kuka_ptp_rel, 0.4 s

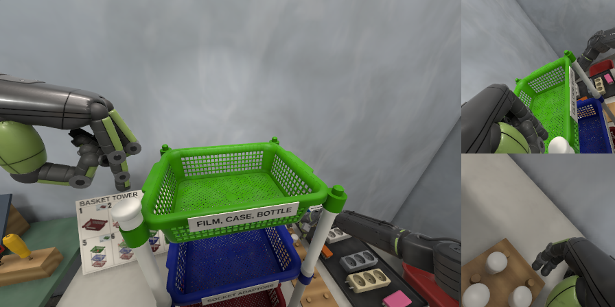R joints 65 56 -91 70 91 -28 -9, 569 -366 74, -1 1 -100, 94 35 0, 55, tips 15 12 124, 24 81 125, 6 82 125, -10 40 66, -22 39 59. L joints 109 52 -41 120 120 -82 24, 274 103 615, 13 -27 -95, -41 86 -30, 0, tips 21 -44 80, 17 -48 124, 6 -44 75, -10 -40 66, -22 -39 59. Torso joints 464. Base. Head -6 26. Camera 115 -11 724, 89 -9 -44, -10 -99 0

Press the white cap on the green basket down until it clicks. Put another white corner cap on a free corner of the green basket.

R: PTP_REL {A1 -0.57, A2 -0.29, A3 0.11, A4 -0.44, A5 0.10, A6 0.44, A7 -0.31}
R: GRIP(52.7)
R: SET_thumb({thumb_x 0.0, thumb_y 2.6, thumb_z 0.1})
R: SET_index({index_x -0.3, index_y -3.0, index_z 0.2})
R: SET_middle({middle_x 0.0, middle_y -3.1, middle_z 0.1})
L: PTP_REL {A1 -0.18, A2 0.33, A3 0.19, A4 0.43, A5 0.17, A6 0.11, A7 0.10}
